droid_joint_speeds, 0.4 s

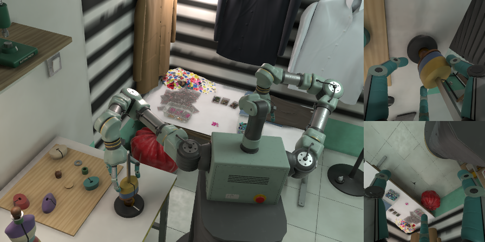R joints 116 29 -86 114 -101 117 138, 380 -95 169, 0 0 -100, 0 100 0, 142, tips 0 -82 147, 71 41 147, -71 41 147. L joints 100 43 57 131 -90 -112 -31, -30 463 130, -21 -23 -95, 42 -90 13, 89, tips 0 58 147, 40 -23 147, -45 -28 147. Torso joints 172. Base. Camera -988 294 1191, 79 -3 -62, 3 -100 8

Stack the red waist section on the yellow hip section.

[0.00, 0.00, 0.00, 0.00, 0.00, 0.00, 0.00, 0.00, 0.000, 0.000, 0.000, 0.000, 0.000, 0.000, 0.000, 0.000, 0.000, 0.00, -0.01, 0.01, -0.01, 0.00, 0.00, 0.02, 0.24, 0.000, 0.003, 0.000, 0.028, -0.017, 0.000, -0.014, -0.006, 0.000, 0.000, 0.000, 0.000, 0.000]
